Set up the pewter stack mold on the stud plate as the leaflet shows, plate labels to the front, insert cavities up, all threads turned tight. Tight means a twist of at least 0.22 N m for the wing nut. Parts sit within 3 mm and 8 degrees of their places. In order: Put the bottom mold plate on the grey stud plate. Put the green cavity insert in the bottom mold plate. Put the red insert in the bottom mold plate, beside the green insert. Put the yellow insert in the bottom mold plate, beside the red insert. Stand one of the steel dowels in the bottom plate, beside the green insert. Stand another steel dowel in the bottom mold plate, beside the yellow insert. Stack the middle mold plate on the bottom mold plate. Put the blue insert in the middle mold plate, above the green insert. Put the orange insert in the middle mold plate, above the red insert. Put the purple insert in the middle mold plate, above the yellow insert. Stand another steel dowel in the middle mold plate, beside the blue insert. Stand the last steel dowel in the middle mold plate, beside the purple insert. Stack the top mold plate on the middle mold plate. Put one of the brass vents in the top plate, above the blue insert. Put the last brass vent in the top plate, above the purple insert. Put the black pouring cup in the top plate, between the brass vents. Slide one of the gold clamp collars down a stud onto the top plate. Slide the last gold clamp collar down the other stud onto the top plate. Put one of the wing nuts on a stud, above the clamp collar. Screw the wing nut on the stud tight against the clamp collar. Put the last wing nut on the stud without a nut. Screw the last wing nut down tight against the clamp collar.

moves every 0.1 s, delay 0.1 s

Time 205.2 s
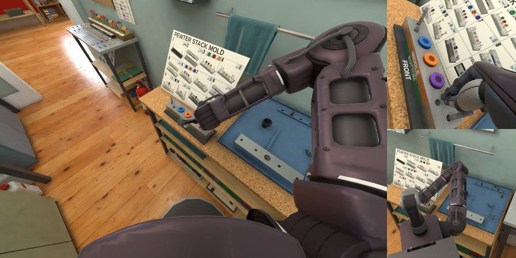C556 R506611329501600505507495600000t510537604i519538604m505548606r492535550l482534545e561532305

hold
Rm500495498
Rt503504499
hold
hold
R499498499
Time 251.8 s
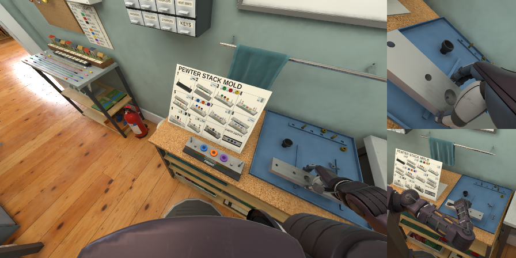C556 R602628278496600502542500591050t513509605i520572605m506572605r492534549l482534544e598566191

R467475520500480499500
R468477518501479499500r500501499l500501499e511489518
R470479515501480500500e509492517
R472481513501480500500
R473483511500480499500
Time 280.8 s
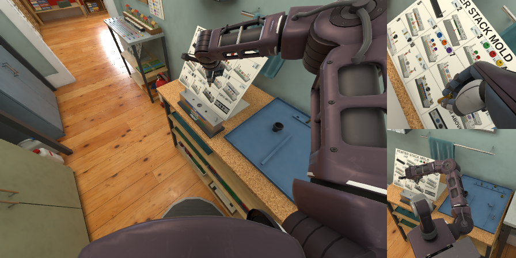C556 R513588367502600503545497589002t513531604i520546605m505546605r491536548l482535544e553525304

R465527494500497500500
R475521495
R484515496
R492507498
R497502499
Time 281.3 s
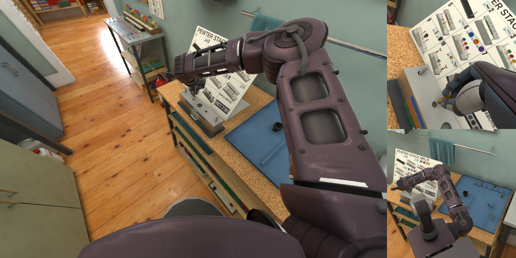C556 R497601365502600503541496591002t513531604i520546605m505546605r491536548l482535544e541533309

hold
hold
hold
Rt499506498i500497499
hold
R500499498
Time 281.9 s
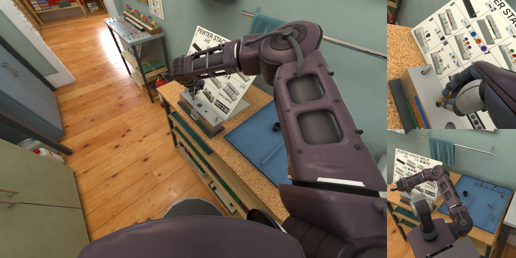C556 R497602365502600503541496591002t513531604i520546605m505546605r491536548l482535544e541533309

hold
hold
hold
Rt499504499i499499500m500497499
R499499499498500499500r500499501l500499501
R500500498497500499500
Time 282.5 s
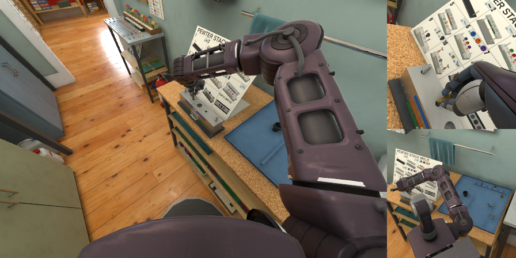C556 R497602365502600503541496591002t513531604i520546605m505546605r491536548l482535544e541533309

R499502498i500498499
R500502499
R499502499
R499503499
R499503499
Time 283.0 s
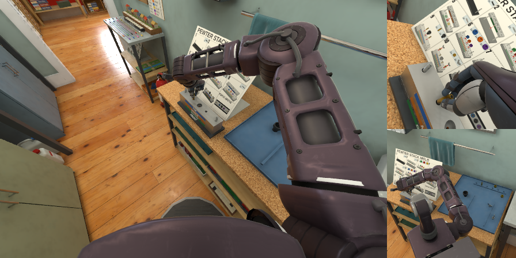C556 R497603365502600500541499591003t512531604i520546605m505547605r492535549l482534545e540534309

R499503499
R499503499
R499503499
R500502499t501504498i500499500r500500501
R500502499
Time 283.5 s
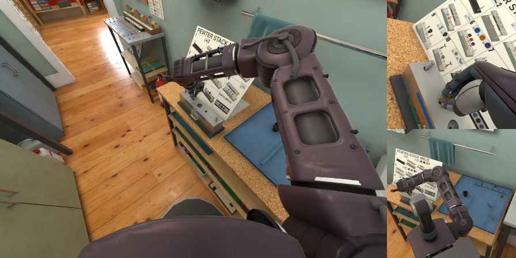C556 R497605365502600500541499591003t512531604i520546605m505547605r492535549l482534545e540535309

hold
hold
hold
Rt500502500m500499500
R499499499t500500501i500499500m500501500
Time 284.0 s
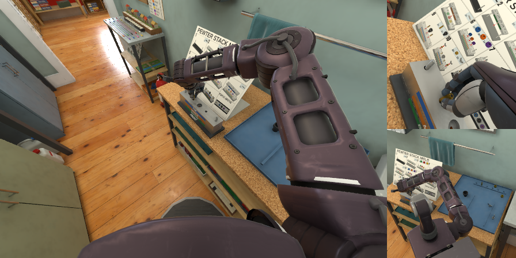C556 R497605365502600500541499591002t513531604i521546606m505546605r492535550l482534545e540536310

Rt500498500i500502500m500502500
Rt500496500i500505500m500504500
Rm500504500
Ri500505500m500505500
Rr500499502l500500501
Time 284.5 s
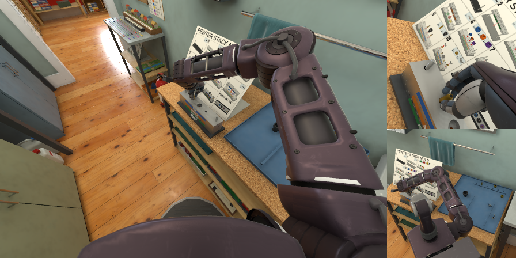C556 R497605365502600500541499591010t513527604i521550606m505550605r492535550l482534545e540536309

Ri499502500r500499504
Rl500500501
Rt499499500l500500501
Rr500500502l500500501
Rl500500501
Rl500500501
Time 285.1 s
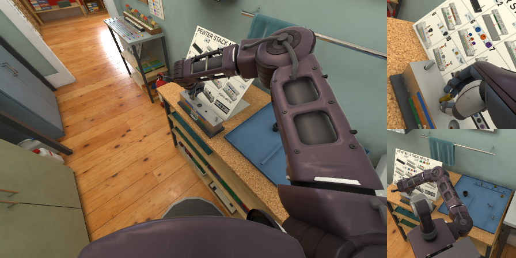C556 R497605365502600500541499591015t512526604i520553606m505553605r492534555l481534547e540536309

Rl501500501
Rl501500501e504508502
Rl501499502e509517503
Re510521503
Re510521502
Rl500500501
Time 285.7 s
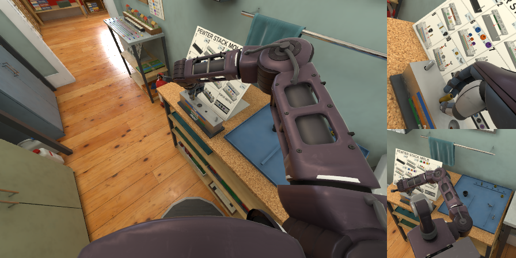C556 R497605365502600500541499591015t512526604i520553606m505553605r492534555l482533549e543541310

hold
hold
R500490499
R504478499t500498500i500501500m500501500e502479497
R515469500500501500500e507464493
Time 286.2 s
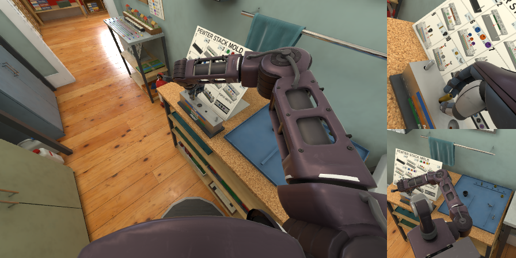C556 R497604365502600500541499591015t512526604i520553606m505553605r492534555l482533550e545543310

R527464501500503500500t500499500m500501500e512456488
R537464502500504500500e518457484
R543465502500505500500e525468484
R546467501500505500500e528474483
R546469500500505500500e527476481
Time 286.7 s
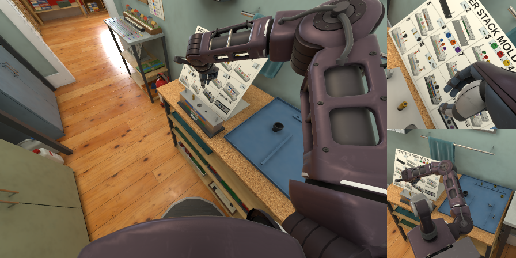C556 R512587366502600501546498589017t512524604i520554606m505554605r492534555l482533550e553524304

R546469499500505500500e527480481
R546468498499505500500
R546469497499505500500
R546470497500505499500
R546471496500505499500
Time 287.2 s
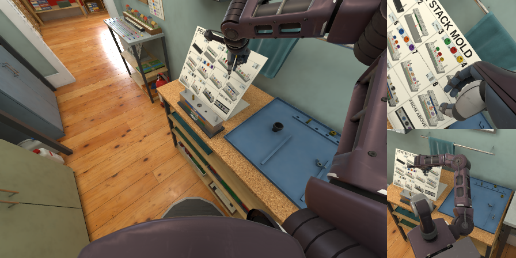C556 R536571366501600500554499584017t512524604i520554606m505554605r492534555l482533550e567516294

R547473494500505500500e524494480
R550480493500506500500e525497479
R552488492500506500500e526502481
R553497491500506500500e527507481
R552504489500506500500
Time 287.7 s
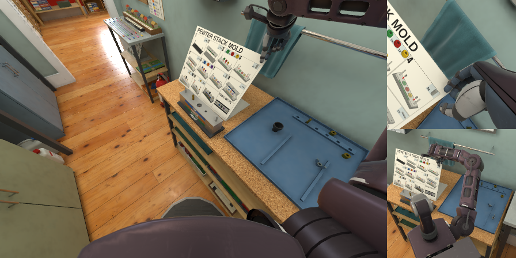C556 R562560363501600500561499579017t512524604i520554606m505554605r492534555l482533550e581514284

R549516488500506499500
R545525489500505499500
R542532489500505500500
R541535488500505500500
R540535487500505500500
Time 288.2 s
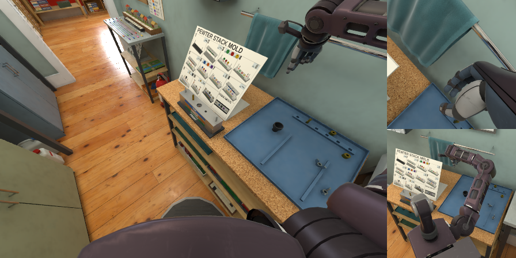C556 R587569357501600500569500573017t512524604i520554606m505554605r492534555l482533550e594523276

R539535486500504500500e520528486
R538535486501504500500e520532484
R539536485501505499500e517531485
R539536485500505499500e514530485
R539536484500505500500e512527485
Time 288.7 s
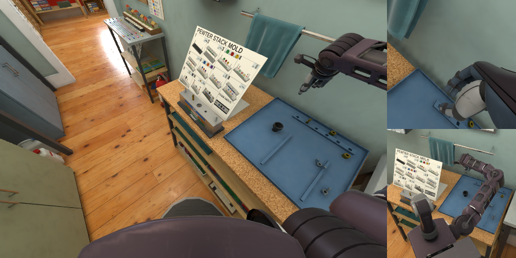C556 R608588351500600500574500567017t512524604i520554606m505554605r492534555l482533550e604537268

R538536483500504500500e510523485
R537535483500504500500e508521487
R533532484500504500500
R528527486501504500500
R520520490
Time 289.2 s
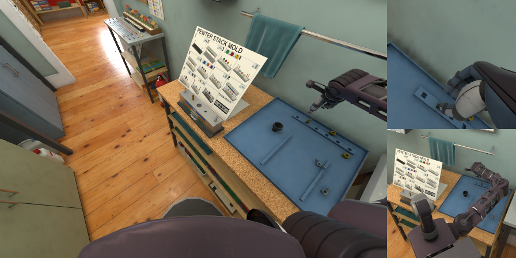C556 R628607343500600499579501561017t512524604i520554606m505554605r492534555l482533550e608549261

R514513493500502499500
R506506496
hold
hold
R499499500
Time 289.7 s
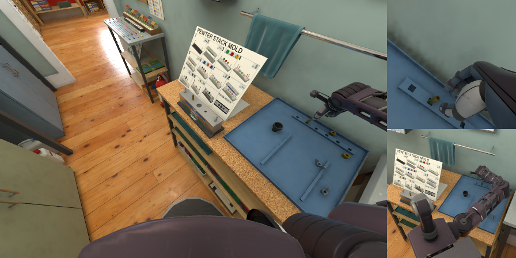C556 R634613339500600500581500558017t512524604i520554606m505554605r492534555l482533550e609551260

hold
R498502501
R496507504
R496512504500499500500
R498515503
R499513501
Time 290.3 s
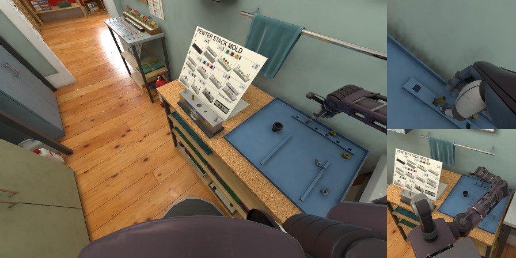C556 R633617341500600500581500559017t512524604i520554606m505554605r492534555l482533550e608551262

R499510499
R499506499
hold
hold
hold
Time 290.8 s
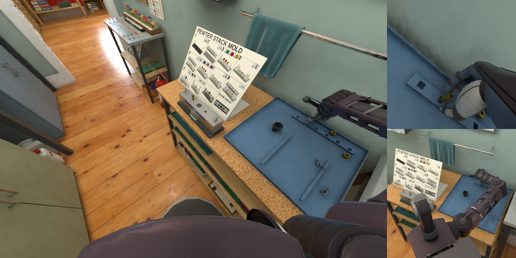C556 R633621341500600500581500559017t512524604i520554606m505554605r492534555l482533550e608553263

Rt500504500i500494500m500495500
hold
Rt500504501i500494500m500494500
Rt500504501i500494500m500494500
Rt500505500i500494500m500494500
Rt500507499i500494499m500494499
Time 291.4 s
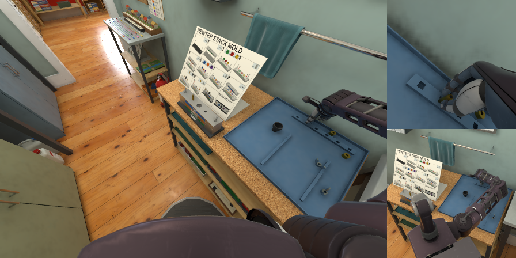C556 R633621341500600500581500559005t512529605i520546606m505547606r492534555l482533550e608553263

Rt501506498i499496498m500498498
Rt501510497i498496498m500497498r500500498l500500498
hold
Rt501510497i499495498m499495498r500500497l501500498
Rt501509497i499494498l501500498
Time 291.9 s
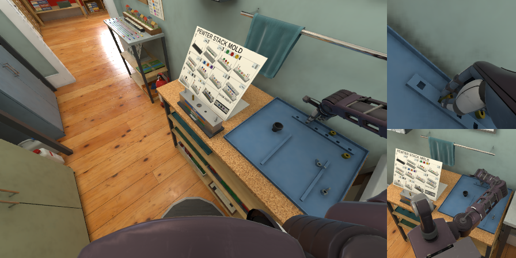C556 R633621341500600500581500559002t512531605i520545606m506546606r492534554l482533548e608553263

hold
Rr500500498l500500498
R499497499
R498488499
R496477500r500501498l500501498
